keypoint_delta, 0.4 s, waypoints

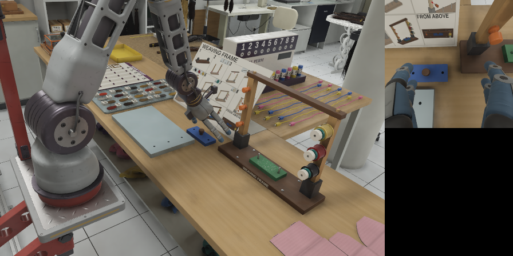R 110 557 969, 46 82 35, 61 0 -79, 126, tips 19 -74 147, 18 74 147, -18 74 147, -18 -74 147. Base. Camera 648, 4 51 86, 100 -8 0

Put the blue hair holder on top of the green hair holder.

R485520569499500501499501501t500500500i500500500m500500500r500500500 B500500500
